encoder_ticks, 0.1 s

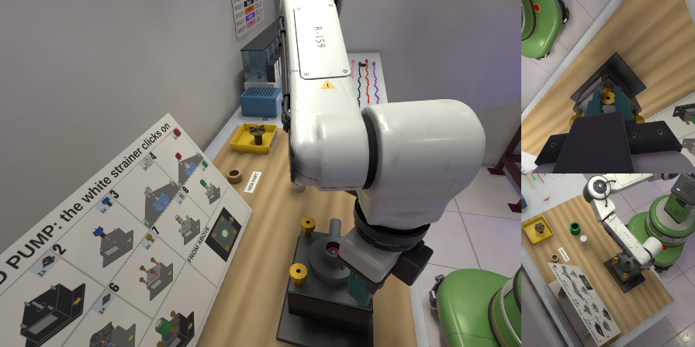R joints 13 96 -112 113 -93 68 137, 621 247 140, 0 0 -100, 60 80 0, 25. Torso joints 445. Base. Camera 691 446 494, 23 -74 -63, -97 -21 -10
2191,3140,776,3335,987,2818,3610,25,445,0,0,2048

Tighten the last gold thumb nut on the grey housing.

2191,3140,775,3337,986,2818,3611,40,445,0,0,2048
